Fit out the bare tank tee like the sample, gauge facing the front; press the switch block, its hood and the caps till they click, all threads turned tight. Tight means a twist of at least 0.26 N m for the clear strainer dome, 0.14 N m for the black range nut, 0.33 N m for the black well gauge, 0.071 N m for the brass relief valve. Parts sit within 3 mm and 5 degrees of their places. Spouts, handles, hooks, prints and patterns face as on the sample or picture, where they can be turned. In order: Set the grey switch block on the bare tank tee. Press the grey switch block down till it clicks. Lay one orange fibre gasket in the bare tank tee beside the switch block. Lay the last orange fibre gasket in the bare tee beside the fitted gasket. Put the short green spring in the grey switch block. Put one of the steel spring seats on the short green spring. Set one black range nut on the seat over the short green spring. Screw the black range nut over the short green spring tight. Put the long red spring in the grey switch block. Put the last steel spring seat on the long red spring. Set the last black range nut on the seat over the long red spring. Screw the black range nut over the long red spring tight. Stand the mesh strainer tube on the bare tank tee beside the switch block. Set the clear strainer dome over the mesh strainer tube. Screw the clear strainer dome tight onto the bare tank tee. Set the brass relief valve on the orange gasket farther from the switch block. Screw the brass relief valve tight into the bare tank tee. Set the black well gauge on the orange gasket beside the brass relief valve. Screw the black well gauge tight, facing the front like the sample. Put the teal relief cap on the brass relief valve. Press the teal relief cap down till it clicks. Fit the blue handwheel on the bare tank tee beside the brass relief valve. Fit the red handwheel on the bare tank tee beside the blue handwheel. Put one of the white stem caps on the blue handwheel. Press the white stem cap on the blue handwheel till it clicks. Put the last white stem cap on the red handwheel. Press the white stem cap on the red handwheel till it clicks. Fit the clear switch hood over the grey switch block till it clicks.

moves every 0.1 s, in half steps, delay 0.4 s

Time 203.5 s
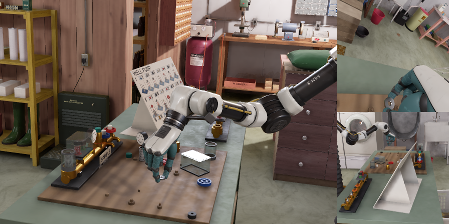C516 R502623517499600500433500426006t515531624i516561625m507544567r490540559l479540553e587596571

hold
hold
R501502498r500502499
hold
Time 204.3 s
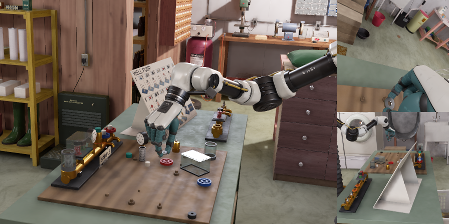C516 R503611526500600500435500424007t515531624i516561625m507545563r490542556l478541551e584584587

B489482454
B486479445
B484477437
B483475430
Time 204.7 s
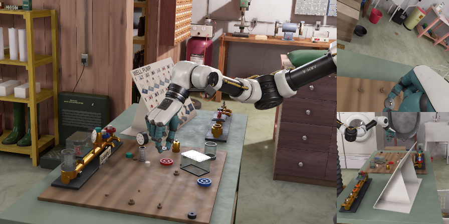C516 R503611537500600500431500427007t515531624i516561625m507545563r490543556l478541551e586583592

B482473427
B481472424
B481472424
B481472425
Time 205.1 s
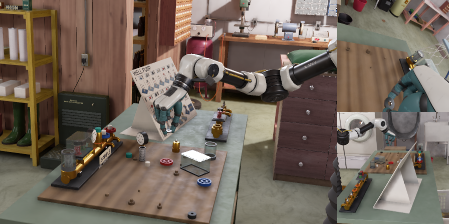C516 R507611573500600500421500439007t515531624i516561625m507545563r490543556l478541551e598583617

B482474429
B483476434
Rt503514496 B486479443
B488482451
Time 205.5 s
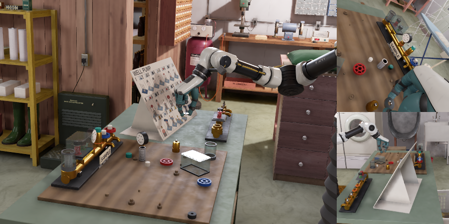C516 R525611631500600500408500461007t515531624i516561625m507545563r490543556l478541551e621583646

B491486462
B494490473
B497494486
hold
